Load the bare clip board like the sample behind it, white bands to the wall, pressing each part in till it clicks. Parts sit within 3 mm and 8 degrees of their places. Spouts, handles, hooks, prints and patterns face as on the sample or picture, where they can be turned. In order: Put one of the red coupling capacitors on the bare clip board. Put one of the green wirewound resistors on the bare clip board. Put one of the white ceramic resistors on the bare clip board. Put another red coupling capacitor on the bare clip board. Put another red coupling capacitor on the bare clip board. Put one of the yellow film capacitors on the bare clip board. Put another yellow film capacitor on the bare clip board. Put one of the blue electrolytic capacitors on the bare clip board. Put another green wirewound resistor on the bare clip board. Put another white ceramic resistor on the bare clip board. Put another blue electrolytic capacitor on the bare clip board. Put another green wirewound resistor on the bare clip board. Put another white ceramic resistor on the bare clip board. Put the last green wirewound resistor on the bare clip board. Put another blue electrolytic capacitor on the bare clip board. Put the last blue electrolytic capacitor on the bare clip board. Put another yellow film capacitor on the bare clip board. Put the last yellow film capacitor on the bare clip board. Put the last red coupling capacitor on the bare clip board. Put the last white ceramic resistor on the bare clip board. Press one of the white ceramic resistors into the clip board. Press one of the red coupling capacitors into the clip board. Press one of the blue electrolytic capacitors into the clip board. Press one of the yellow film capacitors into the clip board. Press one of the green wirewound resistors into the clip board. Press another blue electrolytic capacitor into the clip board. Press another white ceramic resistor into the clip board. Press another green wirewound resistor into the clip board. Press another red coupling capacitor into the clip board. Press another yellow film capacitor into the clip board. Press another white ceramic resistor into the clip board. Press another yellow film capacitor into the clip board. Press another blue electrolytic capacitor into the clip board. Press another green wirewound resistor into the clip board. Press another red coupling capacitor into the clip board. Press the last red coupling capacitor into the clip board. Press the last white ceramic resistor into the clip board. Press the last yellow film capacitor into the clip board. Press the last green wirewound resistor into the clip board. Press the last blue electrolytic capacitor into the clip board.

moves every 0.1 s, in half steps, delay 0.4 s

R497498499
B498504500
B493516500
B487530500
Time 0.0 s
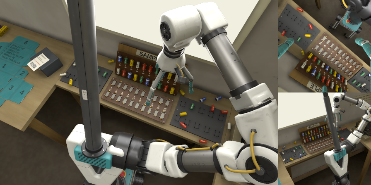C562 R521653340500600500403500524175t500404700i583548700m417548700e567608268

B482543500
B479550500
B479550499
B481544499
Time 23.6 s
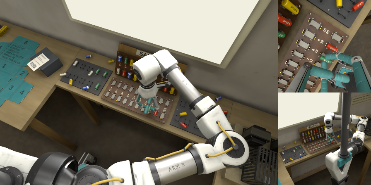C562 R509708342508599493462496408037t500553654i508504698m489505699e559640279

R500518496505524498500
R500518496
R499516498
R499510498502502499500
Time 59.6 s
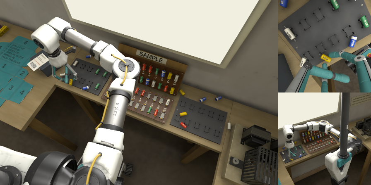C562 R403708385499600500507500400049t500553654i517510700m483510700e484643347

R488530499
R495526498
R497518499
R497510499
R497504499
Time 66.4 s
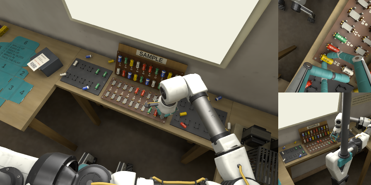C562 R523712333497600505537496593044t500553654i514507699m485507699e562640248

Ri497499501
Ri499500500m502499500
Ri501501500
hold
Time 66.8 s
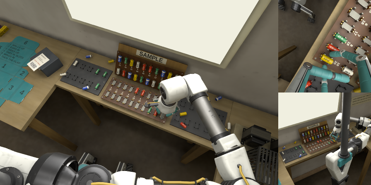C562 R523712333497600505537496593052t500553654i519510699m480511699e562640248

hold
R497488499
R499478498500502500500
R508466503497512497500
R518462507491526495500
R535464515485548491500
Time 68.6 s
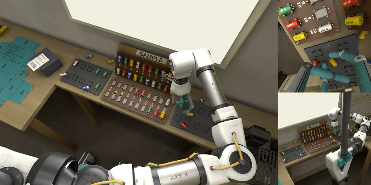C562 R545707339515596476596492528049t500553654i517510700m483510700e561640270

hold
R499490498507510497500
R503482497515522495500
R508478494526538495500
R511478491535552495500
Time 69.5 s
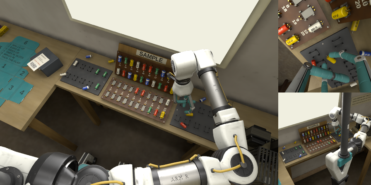C562 R548706339516597482599486510049t500553654i517510700m483510700e561640268

R516492491548574509500
R516494491548574514500
R515494489548574518500
R515496489547574521500
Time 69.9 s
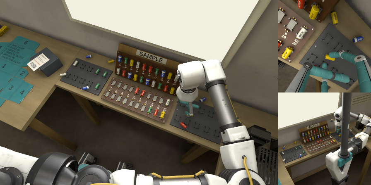C562 R550705339513599501594488469049t500553654i517510700m483510700e562639254

R515498489546572525500e477486399
R516500491546572530500e472488403
R516500491546570534500e468488405
R516500491545568537500e466490410
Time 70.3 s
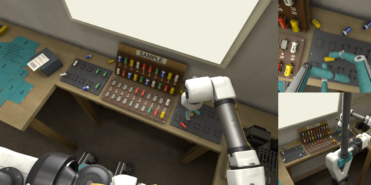C562 R553704339511597522573507433049t500553654i517510700m483510700e561637238

R516502491544564540500e465492417
R514504492541558538500
R512506492535548535500
R510508493528538529500
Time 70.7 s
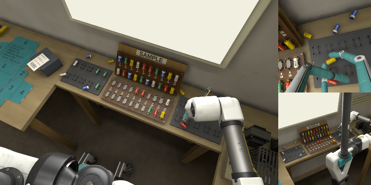C562 R555704339509590542539536415049t500553654i517510700m483510700e557634222

R505506496518524520500
hold
hold
hold
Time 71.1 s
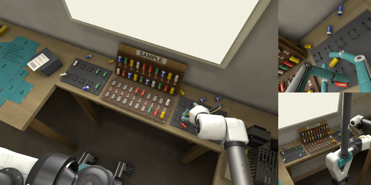C562 R558704339507581558502558419049t500553654i517510700m483510700e552633209

hold
R501500493494500501500
R507502486489500500500
R510506483485500500500
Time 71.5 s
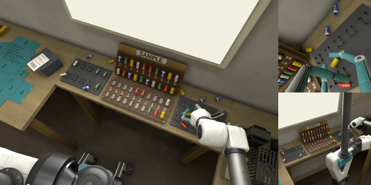C562 R559705339506578562492563422049t500553654i517510700m483510700e550633206

R512512482483500501500
R507522486
R503528492
R500524496496500500500
R499516498
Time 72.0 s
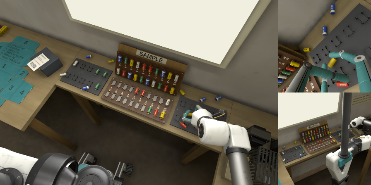C562 R560706337506581559492559420049t500553654i517510700m483510700e551632207

R498506505
R499502512
R500500520m500503501
R499500522m500505501
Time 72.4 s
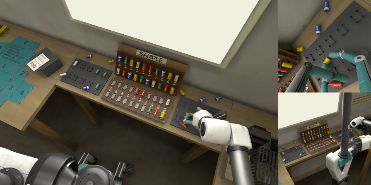C562 R561710336505584555491555417049t500553654i517510700m483510700e552632208

R501500522m499508502
R500500520m498510503
R500500515m498512503
R499500507m498513502
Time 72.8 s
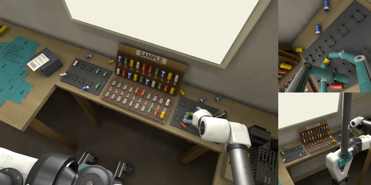C562 R561711337505584554491554416048t500553654i517510700m483507699e553632210

R498494501m497512502
R497488497m496511501
R486474493m496508501
R474464490m496503500e493504485
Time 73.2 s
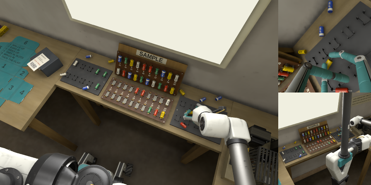C562 R561711340505584554491554416049t500553654i517510700m483509700e554633214

R474466490m497495499
Rm502492499
Rm503494499
R496494500
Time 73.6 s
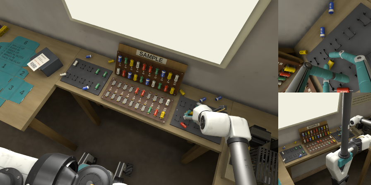C562 R561709341505584554491554416052t500553654i517510700m482517700e554633214

hold
hold
hold
hold
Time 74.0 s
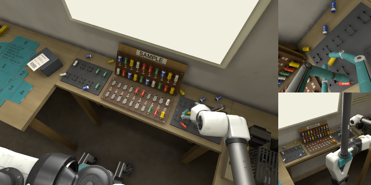C562 R558706340505584554491554416050t500553654i517510700m481511700e553633212

R498496501
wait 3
R496494500494500501500
R496494502483500501500
R497496503470500502500
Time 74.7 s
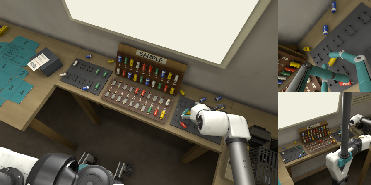C562 R558705340505584554491554416050t500553654i517510700m482510699e553633212

R497498503460500505500
R498498505451500504500
R498498505448500506500
R498498505445500505500
R498498505445500505500
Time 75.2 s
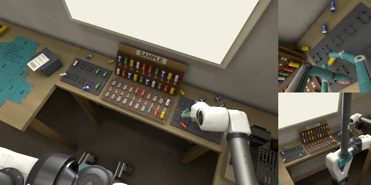C562 R558705340505588548491548413050t500553654i517510700m482510699e555634216

R495498504445500505500
R495498504449500503500
R497500503455500503500
R496500502466500502500
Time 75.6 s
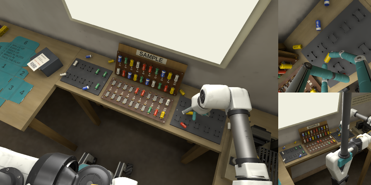C562 R559706339501597522490522403050t500553654i517510700m482510699e561636234

R498500501478500501500
hold
R497498499496500500500
hold
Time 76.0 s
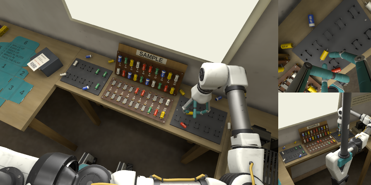C562 R558707338499600494490494401050t500553654i517510700m482510699e562640253

hold
hold
hold
hold
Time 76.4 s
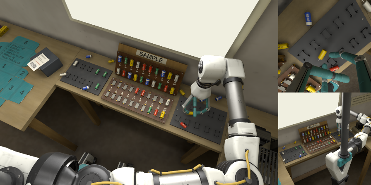C562 R558707338498599484490484402050t500553654i517510700m482510699e562641260

hold
R498498496
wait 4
R504498505505498498500
R510502513511498495500
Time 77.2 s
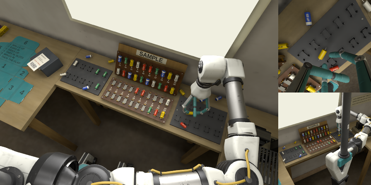C562 R558707338498599484490484402050t500553654i517510700m482510699e562641260

R515506519515498493500
R515514519515498493500
R511520515511498495500e500496491
R503524507
R499520503
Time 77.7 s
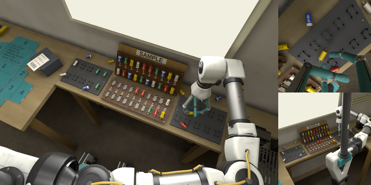C562 R559708338499599486491486401050t500553654i517510700m482510699e562641259

R497514497
R497506488
R496500476m501500501
R496498467
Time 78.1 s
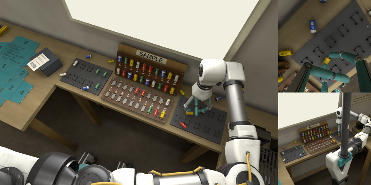C562 R562711342502600493491493401050t500553654i517510700m482510699e562640257

R496500462m500504502
R496502462m500506503
R497504464m498507503
R497504473m497507503
